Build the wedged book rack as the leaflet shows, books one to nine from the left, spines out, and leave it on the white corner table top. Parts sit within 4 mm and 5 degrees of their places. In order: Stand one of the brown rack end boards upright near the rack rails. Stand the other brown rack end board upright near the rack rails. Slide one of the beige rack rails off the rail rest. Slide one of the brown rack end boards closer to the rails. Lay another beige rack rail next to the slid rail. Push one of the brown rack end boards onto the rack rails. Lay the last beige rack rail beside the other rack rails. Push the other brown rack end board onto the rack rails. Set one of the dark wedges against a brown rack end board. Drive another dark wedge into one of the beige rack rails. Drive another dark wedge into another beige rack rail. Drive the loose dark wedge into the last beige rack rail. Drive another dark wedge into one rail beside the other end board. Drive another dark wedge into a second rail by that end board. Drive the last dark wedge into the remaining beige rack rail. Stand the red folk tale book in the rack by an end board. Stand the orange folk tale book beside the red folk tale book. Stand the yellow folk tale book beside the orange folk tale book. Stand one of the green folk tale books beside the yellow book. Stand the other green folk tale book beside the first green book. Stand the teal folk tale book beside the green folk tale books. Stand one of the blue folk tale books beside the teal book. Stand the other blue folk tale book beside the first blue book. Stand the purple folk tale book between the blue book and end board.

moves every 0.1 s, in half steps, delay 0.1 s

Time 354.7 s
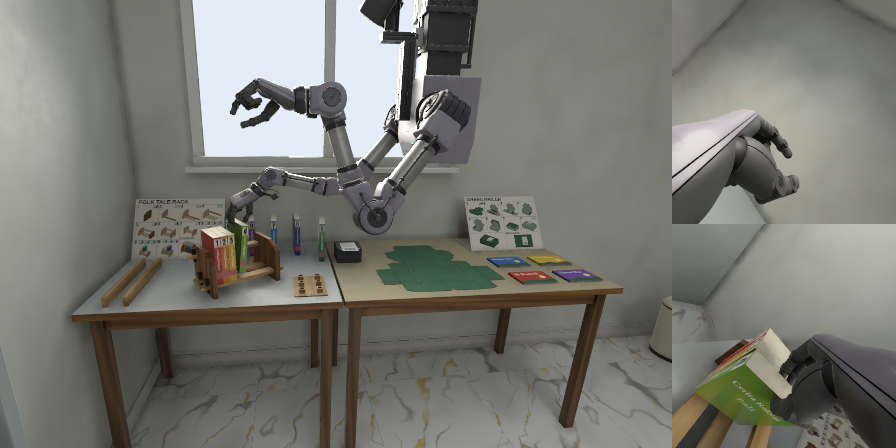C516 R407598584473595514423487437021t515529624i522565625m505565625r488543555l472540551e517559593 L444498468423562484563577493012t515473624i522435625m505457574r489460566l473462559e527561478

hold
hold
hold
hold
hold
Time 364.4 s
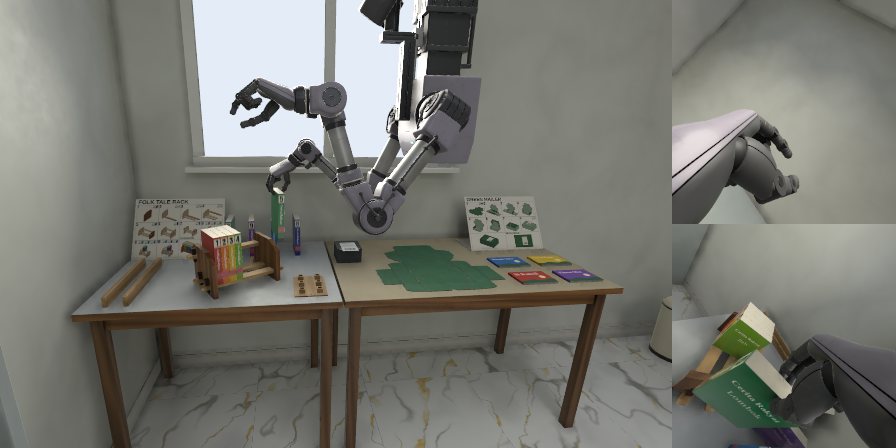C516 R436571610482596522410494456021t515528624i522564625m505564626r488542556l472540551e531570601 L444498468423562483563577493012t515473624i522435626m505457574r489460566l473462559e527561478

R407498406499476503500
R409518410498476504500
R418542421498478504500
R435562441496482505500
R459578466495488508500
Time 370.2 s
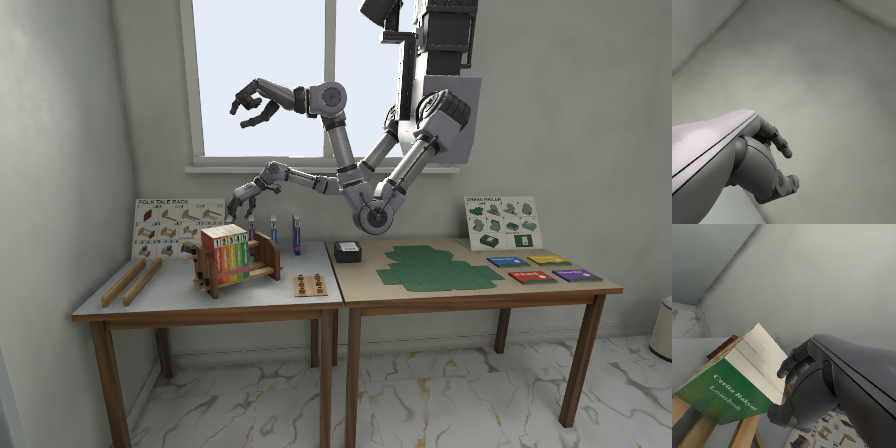C516 R408589597471595514421485441036t515521624i523573626m505572626r489540566l473538559e517562602 L444498468423562484563577493012t515473624i522435625m505457574r489460566l473462559e527561478

R505432618501522495500
R507434617501524495500
R506434615502524496500
R507432617504524495500
R506430620503524493500
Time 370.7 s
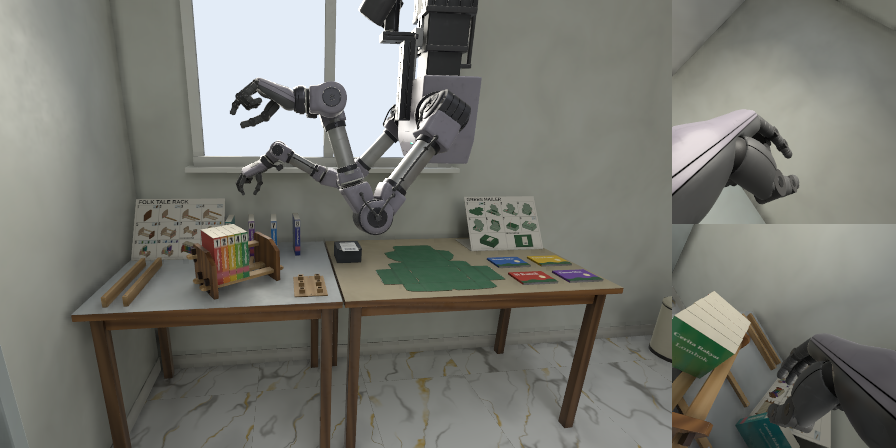C516 R410571629479596520409489460036t515521624i523572625m505572626r489540566l473538559e513558622 L444498468423562484563577493012t515473624i522435626m505457574r489460566l473462559e527561478

R506434615501522495500
R505432618501524495500
R507434617502524496500
R506432615502524496500
R506434615501522495500
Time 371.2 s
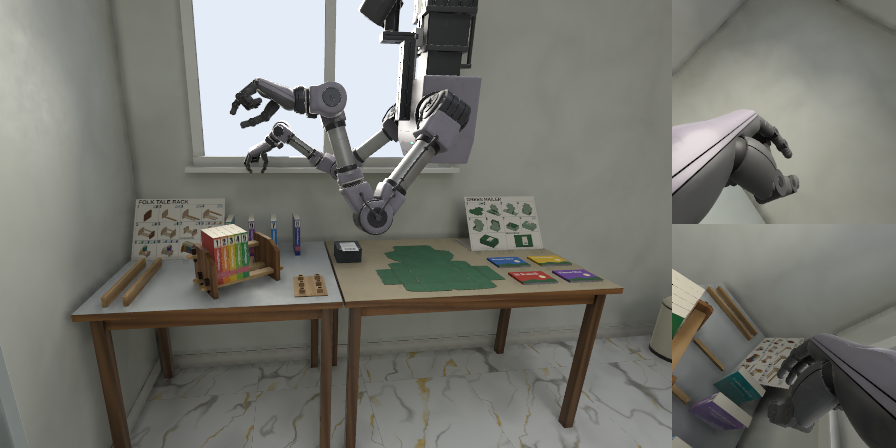C516 R412553662489596525402494481036t515521624i523572625m505572626r489540566l473538559e508545642 L444498468423562484563577493012t515473624i522435625m505457574r489460566l473462559e527561478

R504438605502520496500
R505454579501516497500
R504472549502510499500
R501486525502506499500
hold
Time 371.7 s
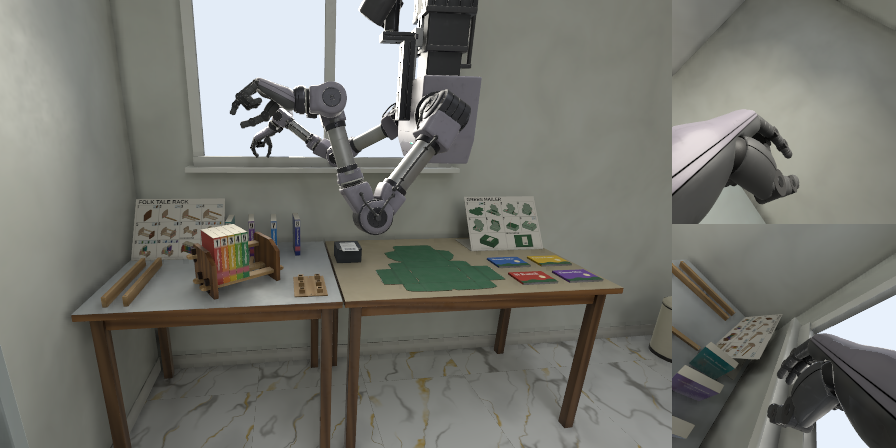C516 R413540684496596527400497496036t515521624i523572625m505572626r489540566l473538559e504534650 L444498468423562484563577493012t515473624i522435626m505457574r489460566l473462559e527561478

hold
hold
hold
B502500501
B511499508
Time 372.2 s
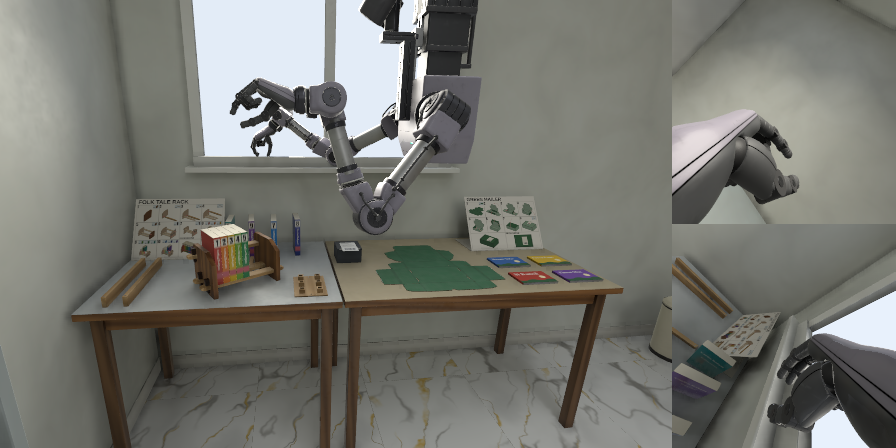C516 R413540684496596527400497496036t515521624i523572625m505572626r489540566l473538559e503534650 L444498468423562484563577493012t515473624i522435626m505457574r489460566l473462559e527561478

B526498518
B540497527
B547496532
B543496530
B533497523
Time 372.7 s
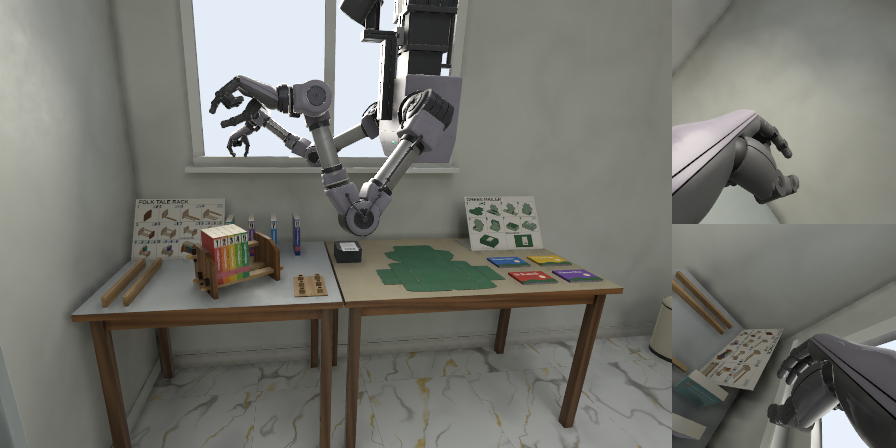C516 R381540666493596527401497486036t515521624i523572625m505572626r489540566l473538559e475534641 L433498455425562476564577499012t515473624i522435625m505457574r489460566l473462559e515561473

B515499511
hold
hold
hold
hold
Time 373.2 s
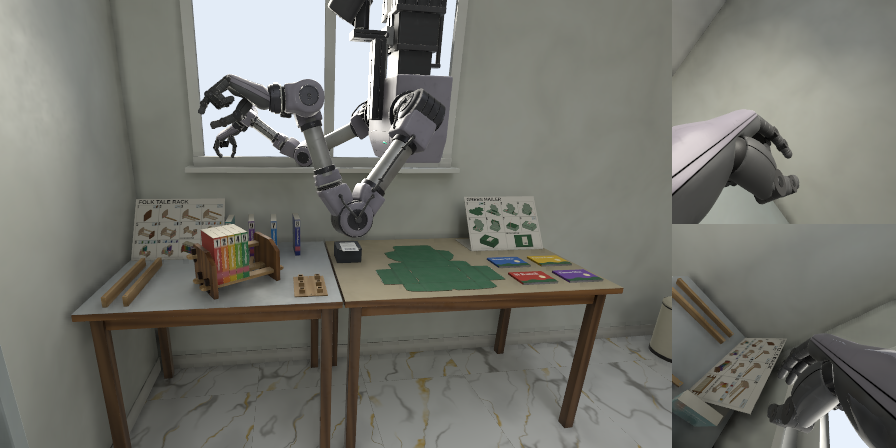C516 R375540663493596527401497485036t515521624i523572625m505572626r489540566l473538559e470534639 L431498452426562475564577500012t515473624i522435625m505457574r489460566l473462559e513561472

hold
R500526500
R500552500
R502574499
R500582500
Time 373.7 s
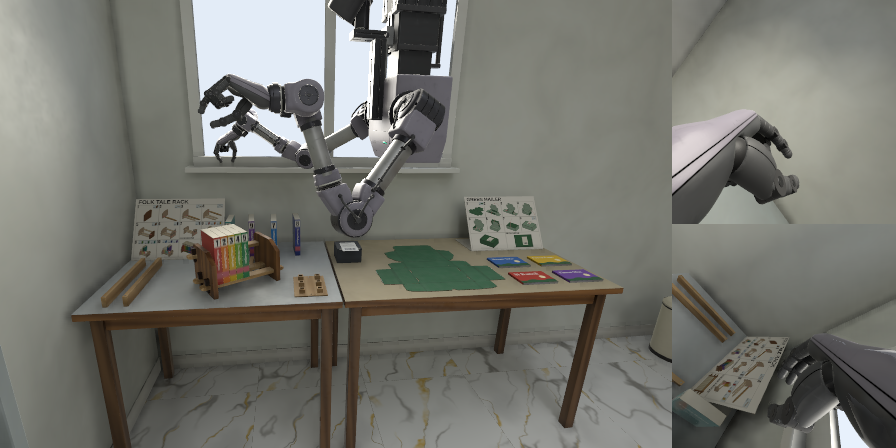C516 R375549663493596527401497485036t515521624i523572625m505572626r489540566l473538559e472539640 L431498452426562475564577500012t515473624i522435626m505457574r489460566l473462559e513561472

R500588500
R500588500
R499588498
R499586498
R500588500
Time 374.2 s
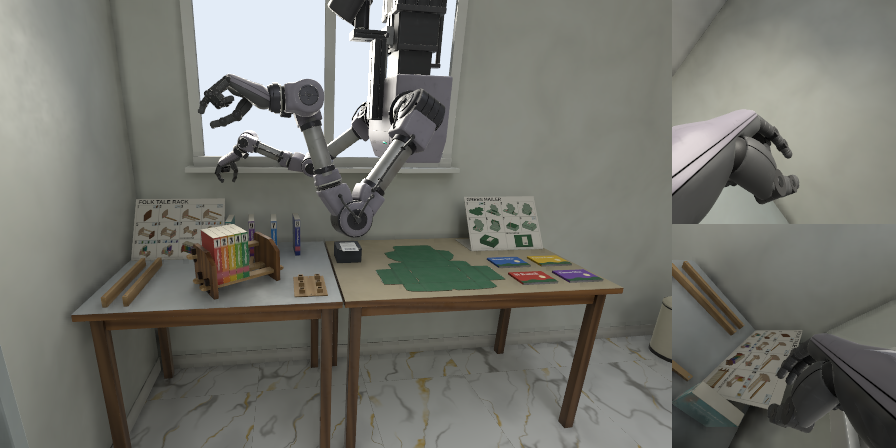C516 R375574662493596526401497485036t515521624i523572625m505572626r489540566l473538559e478547638 L431498452426562475564577500012t515473624i522435626m505457574r489460566l473462559e513561472

R501588502
R500586500501500502500
R499586498
R500586500
R500586500
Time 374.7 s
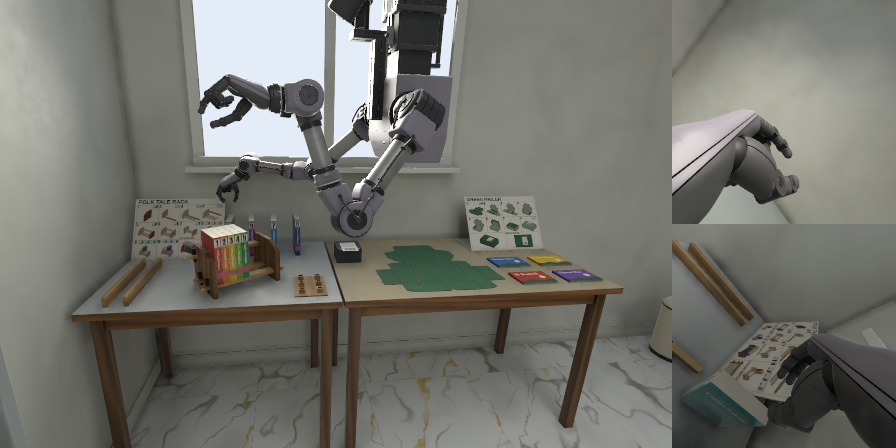C516 R375598663493596527401497485036t515521624i523572625m505572626r489540566l473538559e480551634 L431498452426562475564577500012t515473624i522435626m505457574r489460566l473462559e513561472

R500584500
R500576500
R499560498
R499540498
R500522500
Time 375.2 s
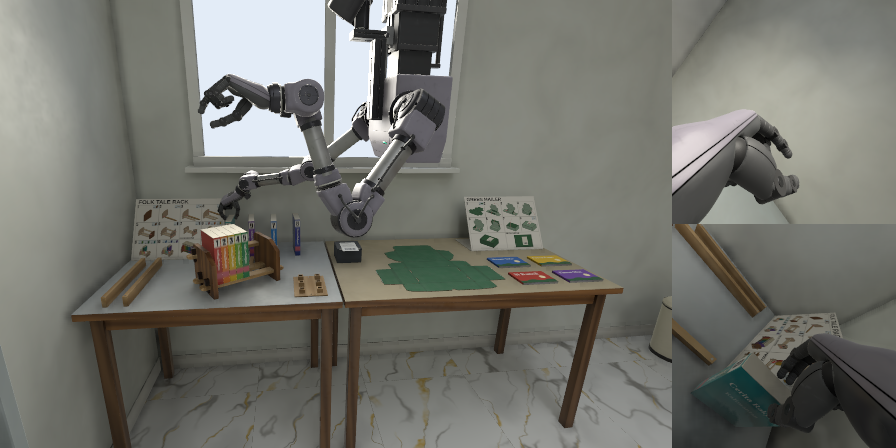C516 R375616662493596527401497485036t515521624i523572625m505572626r489540566l473538559e475548630 L431498452426562475564577500012t515473624i522435626m505457574r489460566l473462559e513561472

hold
hold
hold
Rt500503500i500498500m500496500
Rt500505500i500496500m500494500
hold
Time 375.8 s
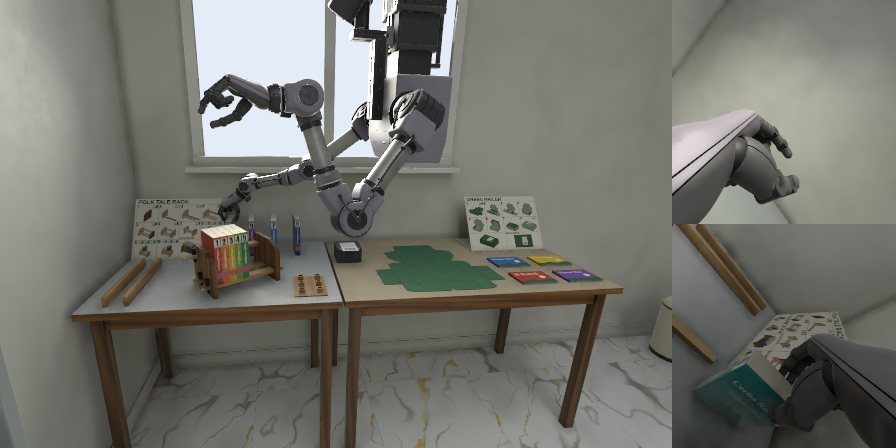C516 R375617662493596527401497485031t515524624i523570625m505569626r489540566l473538559e475548629 L431498452426562475564577500012t515473624i522435625m505457574r489460566l473462559e513561472

Rt500504500i500496500m500494499
Rt500504500i500496500m500499499
Rt500501500
Rt500499500i500499500m500501500
Rt501511497i500496499m500493498r500500499l500500499
Rt503524492i499490497m500488496r500500497l500500497
Rt504533487i499485495m500484493
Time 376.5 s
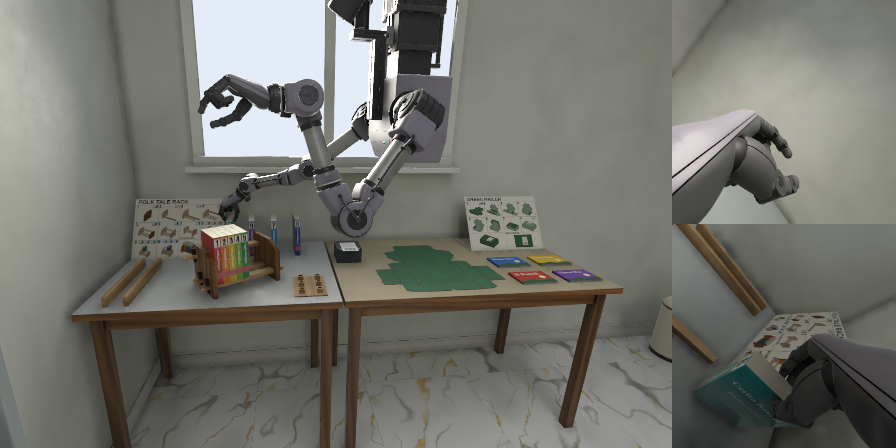C516 R375617662493596527401497485023t515528624i522566625m505565625r489540565l473538558e475548629 L431498452426562475564577500012t515473624i522435626m505457574r489460566l473462559e513561472

R498496501t504531488m500485494r500500497
R498486501i499485495m500484493r500500497l500500498
R502466495500498500500l500500498
R509442481501496502500r500500497l500500498
R521422460499492503500t503530488r500501497l500501498
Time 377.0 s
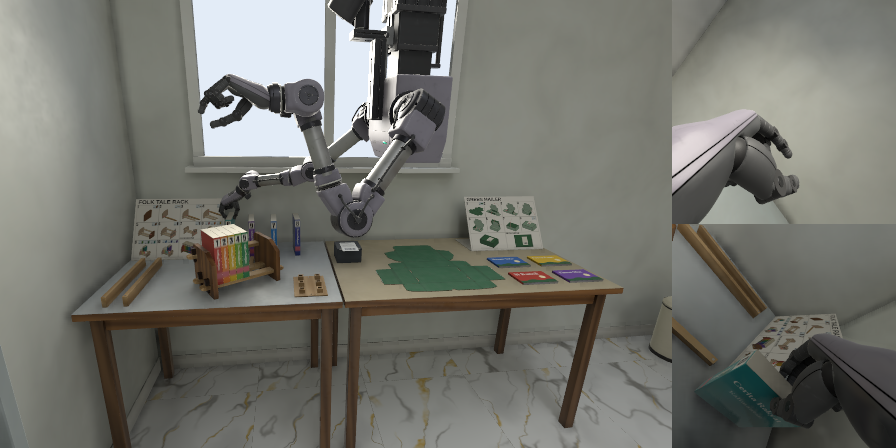C516 R376610660492596527402496483021t515529624i522565625m505565625r489540560l473538554e480552631 L431498452426562475564577500012t515473624i522435626m505457574r489460566l473462559e513561472

R535412441498486501500
R542408428498484501500r500501498l500501498
R546412421498482501500
R551418414498482501500
R555430412498480501500r500501499l500501499
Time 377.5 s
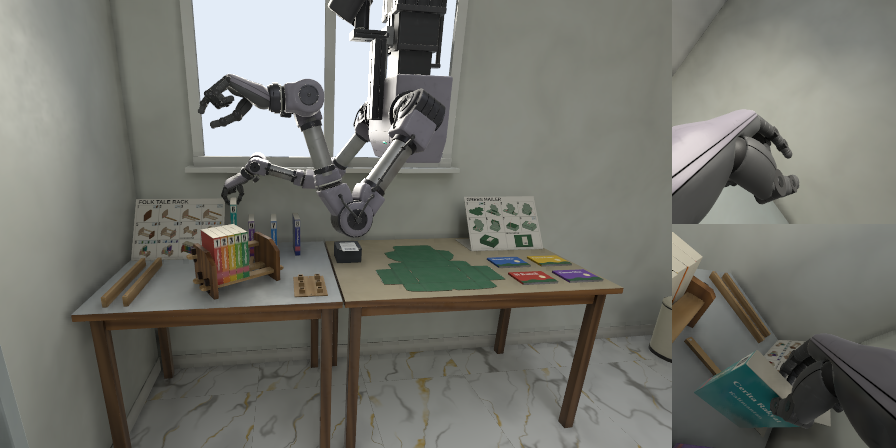C516 R388588641486596525405494469021t515529624i522565625m505565625r488541557l473539552e495563634 L431498452426562475564577500012t515473624i522435626m505457574r489460566l473462559e513561471

R559440406498478501500
R558454400498478501500
R559468397498478501500
R562480393498476501500
R558490391498476501500
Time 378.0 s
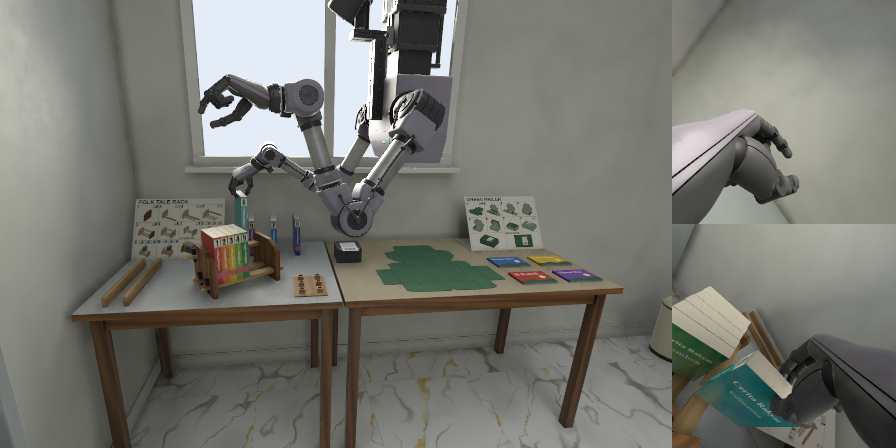C516 R405577613479596521414492450021t515529624i522565625m505565625r488542556l472540551e504571620 L431498452426562475564577500012t515473624i522435626m505457574r489460566l473462559e513561472

R556502390498476501500
R550518401496478502500
R541540425495484502500
R526558460495490504500
R513572490494494507500
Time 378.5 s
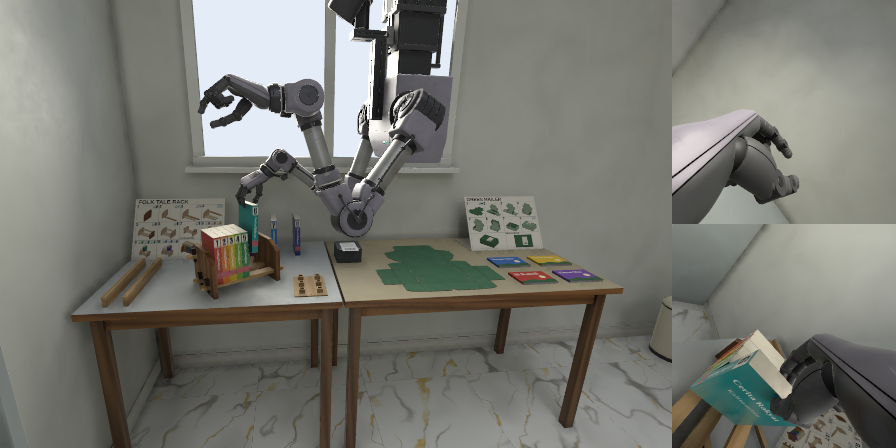C516 R417585591474595514423489437021t515529624i522565625m505565625r488542556l472540551e518576599 L431498452426562475564577500012t515473624i522435625m505457574r489460566l473462559e513561472

R506570508494498507500
R503558512494500507500
R501534506
R501514502
hold
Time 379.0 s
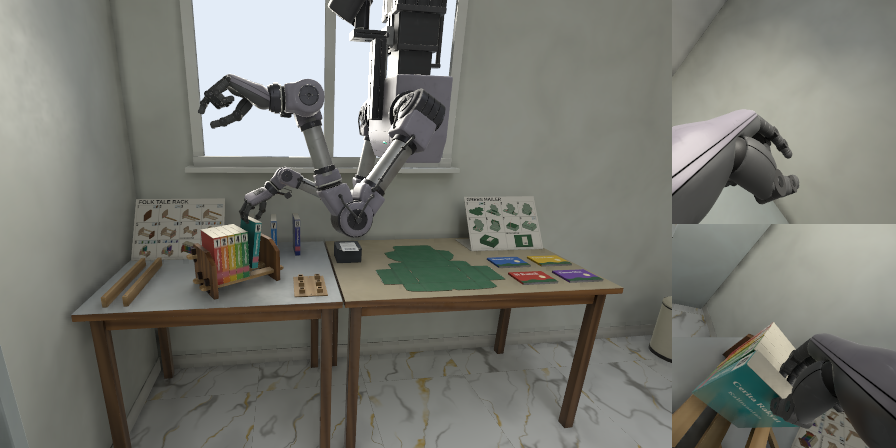C516 R418598593470595511425483437021t515529624i522565625m505565625r488542556l472540551e526578605 L431498452426562475564577500012t515473624i522435626m505457574r489460566l473462559e513561472

hold
R496508500
R491518500
R491518500
R493516499
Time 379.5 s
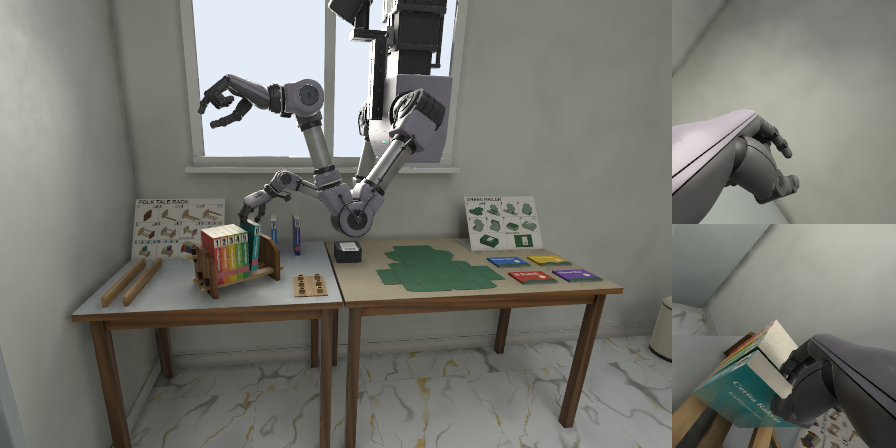C516 R416602593470595511425483437021t515529624i522565625m505565625r488542556l472540551e525578605 L431498452426562475564577500012t515473624i522435626m505457574r489460566l473462559e513561472

R496514500
R497512499
R498510501
R500510500
hold
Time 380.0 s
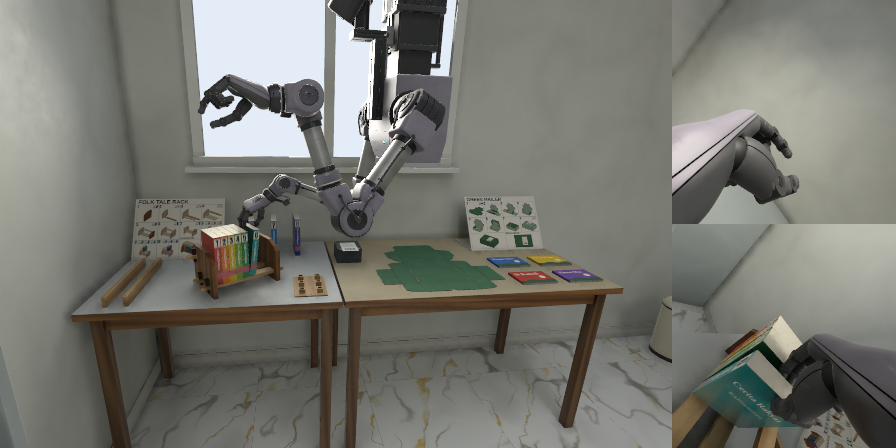C516 R415605593469595511425483437021t514529624i522565625m505565625r488542556l472540551e526578605 L431498452426562475564577500012t515473624i522435626m505457574r489460566l473462559e513561472

hold
R502502499
hold
hold
R500498500
hold
hold
hold
R500498500
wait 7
R500500500t503524492i499487496m500487495r500501499
Rt501509498i500495499m500495499r500501500
Rt500499500i500501500m500501500r500499500
Rr500499501
Ri500501500
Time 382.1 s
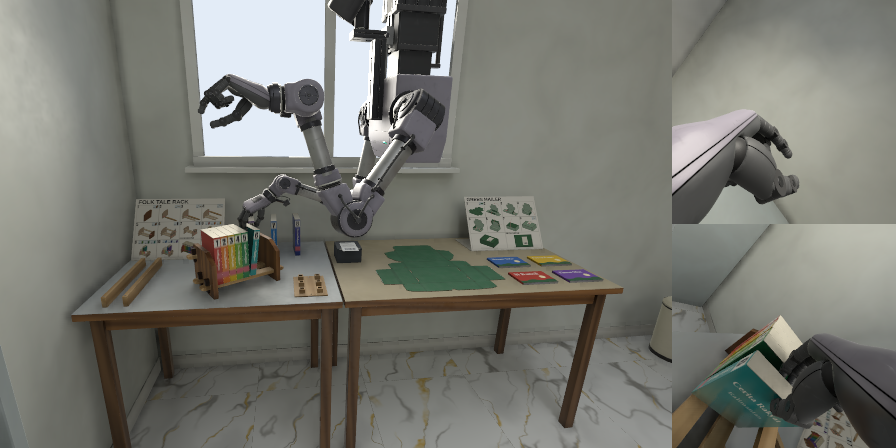C516 R416605593469595511425483437025t514527624i522567625m505567625r488542557l472540551e526579605 L431498452426562475564577500012t515473624i522435625m505457574r489460566l473462559e513561472

Rt500500499i500501500m500501500
Rt500498500i500503500m500502500
Rt500494500i501506500m500506500r500499502l500499502
Rm500505500r500499505l500499504
Rt501497500i500502500m500503500r500499505l501498505
Rr500499506l500499505
R497498497m500499500r500499505l500499504
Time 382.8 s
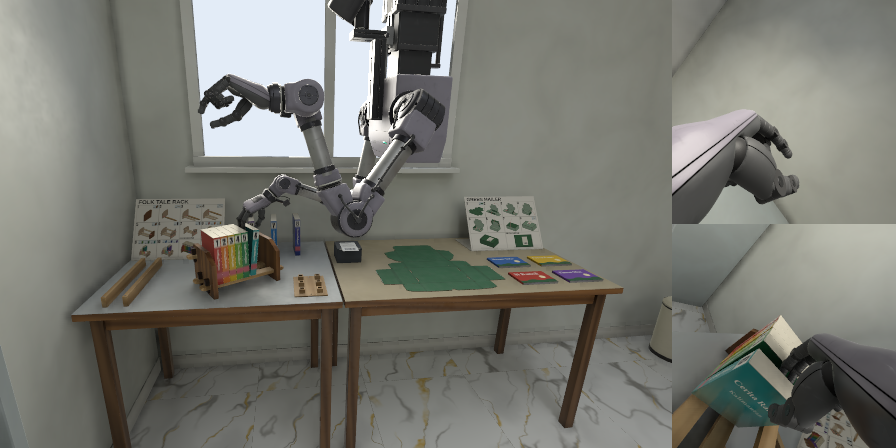C516 R416605593469595511425483437036t515522624i523572625m505573625r489541562l473538556e526579605 L431498452426562475564577500012t515473624i522435626m505457574r489460566l473462559e513561472

R492494493
R490490491
R490486493l500500501
R490484493m500501500
R491482495
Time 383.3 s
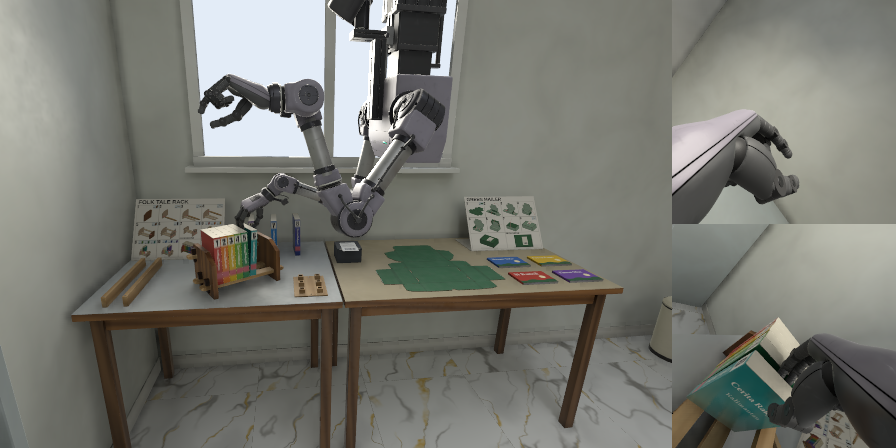C516 R414603591469595511425483437034t515522624i523570625m505571625r489540566l473538559e523578603 L431498452426562475564577500012t515473624i522435626m505457574r489460566l473462559e513561472

R496472506501504497500i500503501
R501464528501508497500
R509480568501514497500i500501500
R516504609502522495500
R520516627503526492500i500499500
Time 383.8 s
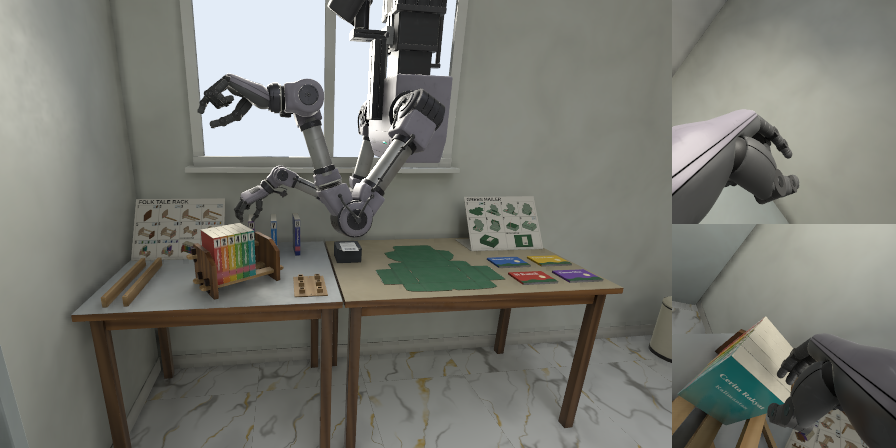C516 R414597601473595514419485443036t515522624i523573626m505572625r489540566l473538560e523578615 L431498452425562475564577500012t515473624i522435626m505457574r489460566l473462559e513561471

R519518630504526494500
R520520629504524494500
R523522630504524494500
R523526630504524494500
R523526625502522495500
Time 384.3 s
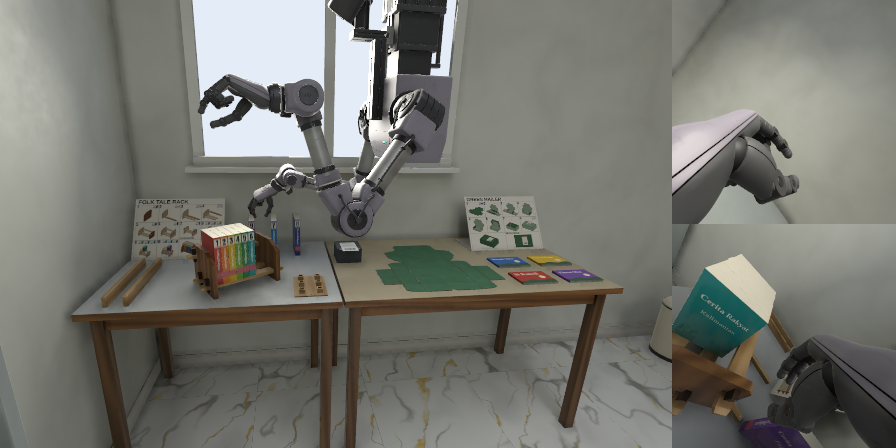C516 R420603638483596522407492464035t515522624i523572626m505572625r489540566l473538560e530569650 L431498452425562475564577500012t515473624i522435626m505457574r489460566l473462559e513561471

R523526621503522497500
R524526618503520497500
R519522592503516497500
R512514560503510497500
R507508530
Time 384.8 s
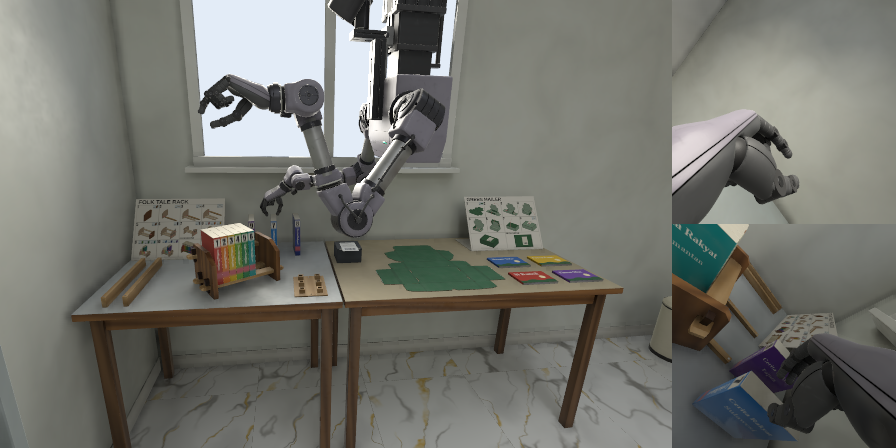C516 R426609667492596526402497481035t515522624i523572626m505572625r489540566l473538560e535556669 L431498452426562475564577500012t515473624i522435626m505457574r489460566l473462559e513561471

R502502510500502500500
hold
hold
hold
R499516498
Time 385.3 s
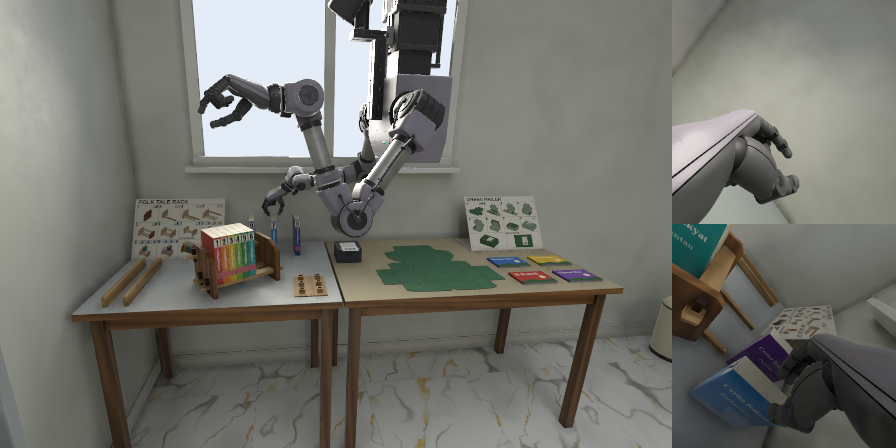C516 R427610670492596526402497482035t515522624i523572626m505572625r489540566l473538560e535555669 L431498452426562475564577500012t515473624i522435625m505457574r489460566l473462559e513561472

R499530498501500502500
R499534498
R500528500
R500516500
hold
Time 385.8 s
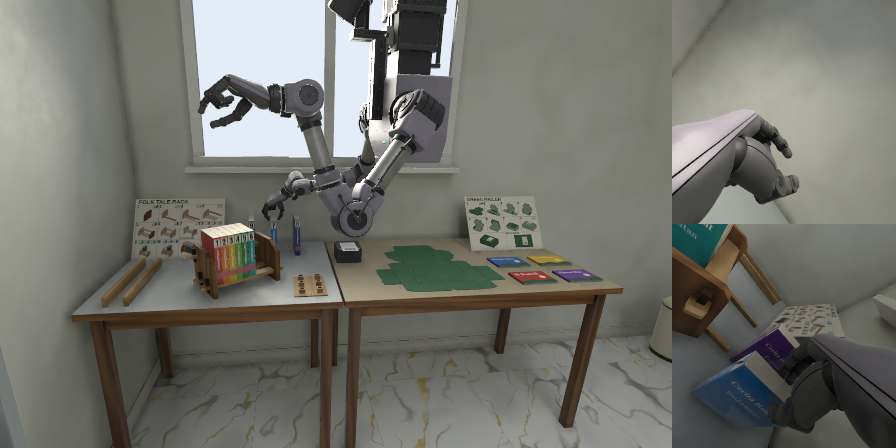C516 R427617669492596526402496482035t515522624i523572626m505572625r489540566l473538560e535560664 L431498452426562475564577500012t515473624i522435626m505457574r489460566l473462559e513561472

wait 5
R502502499
hold
R500500500
hold
Rt500502501i500495500m500497500
Rt500504501i499494500m500495500
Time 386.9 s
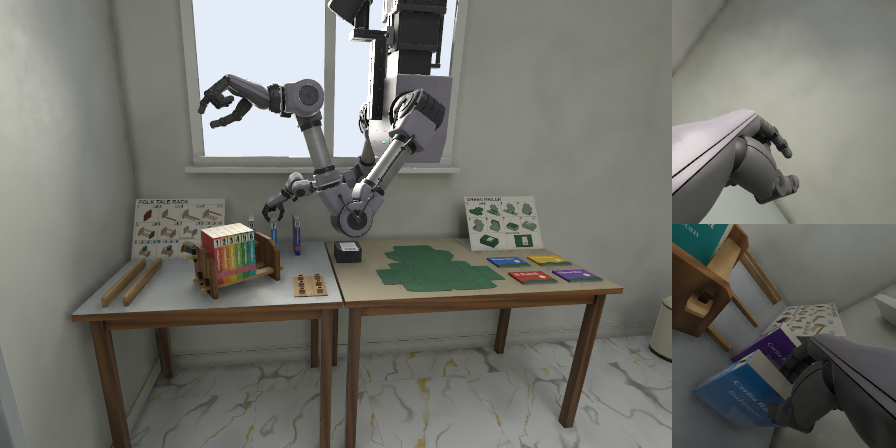C516 R427617669491596527402496482035t515522624i523572626m505572625r489540566l473538560e535560664 L431498452426562475564577500012t515473624i522435625m505457574r489460566l473462559e513561472

Rt500504500i499494499
Rt500506500i499493500m500495500
Rt500506500i500499500m500495500
Rt499500500m500495500
Rt500502499i500496499m500499500
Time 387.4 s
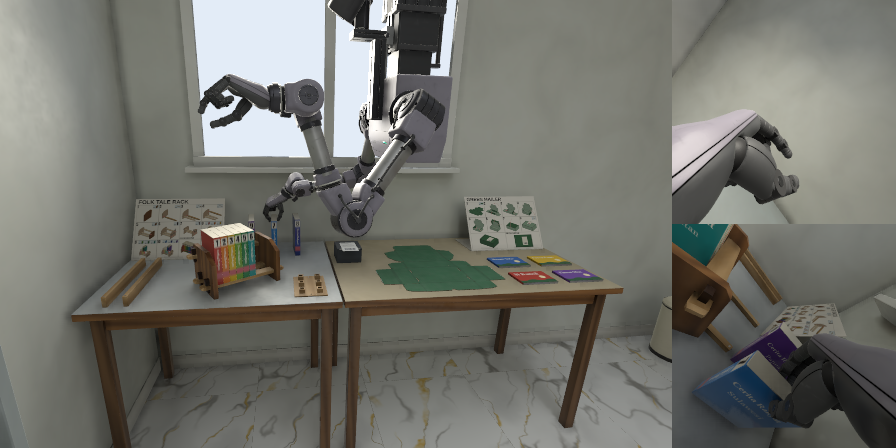C516 R427617669491596527402496482024t515526625i522566626m505566626r489540566l473538560e535560664 L431498452426562475564577500012t515473624i522435625m505457574r489460566l473462559e513561472

Rt501514496i499489497m500494497r500501499l500500499
Rt503527491i499485496m500490495r500500497l500500497
Rt504535486i499482494m500486493
R500494500r500500497
R500484500t504533487m500486494r500500497l500500498
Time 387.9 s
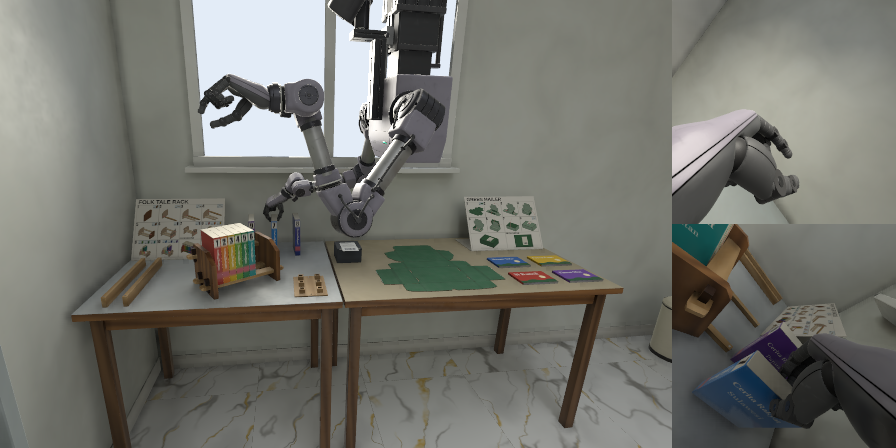C516 R427617669492596526402496482021t515528624i522564626m505564625r489540563l473538557e535559664 L431498452426562475564577500012t515473624i522435626m505457574r489460566l473462559e513561472

R502460490500498500500l500500498
R505432472500494500500t504532487r500500497l500500498
R510410449500490500500l500500498
R514398428501486502500r500501497l500501498
R514394413499482503500
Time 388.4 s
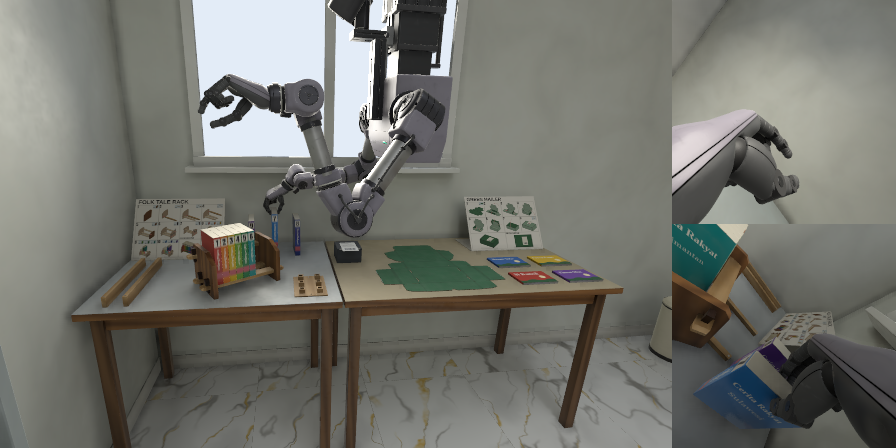C516 R429601661490596526403496477021t515528624i522564626m505564625r489540559l473538554e537551673 L431498452426562475564577500012t515473624i522435626m505457574r489460566l473462559e513561471

R512400405498480501500
R506406401498480501500i498481493r500501498l500501498
R501410394498480501500
R496422388498478501500
R489432378498476501500r500501499l500501499
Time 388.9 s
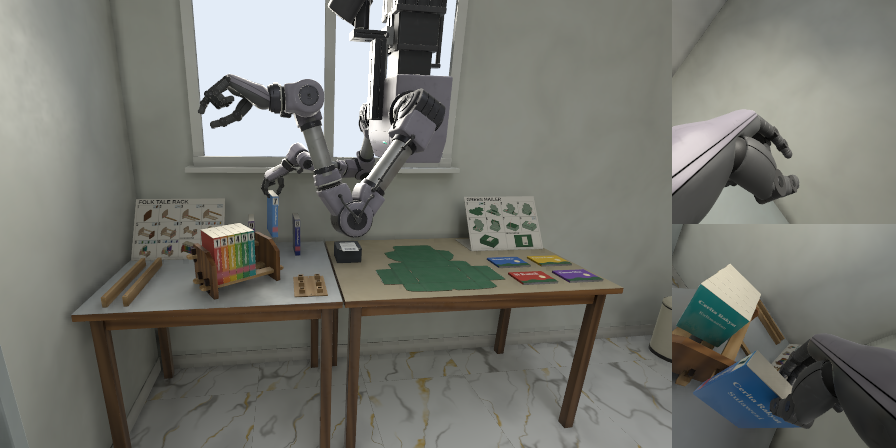C516 R431576635484596523409494460021t515528624i522564626m505564625r488542556l472539551e529562660 L431498452426562475564577500012t515473624i522435625m505457574r489460566l473462559e513561472

R479452374498474501500
R470470369499474503500
R465494378499476503500
R464520391499478503500
R473546425497484503500
